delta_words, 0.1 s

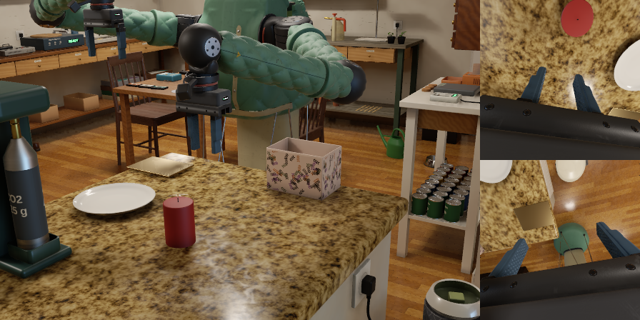R -379 199 1571, 0 100 0, -83 0 56, 110. L -82 340 1120, 0 100 0, -83 0 56, 45. Camera 533, -1 32 95, 100 3 0

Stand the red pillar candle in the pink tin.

R left 1 tipaway 0 L left 11 down 14 near 11 open 29
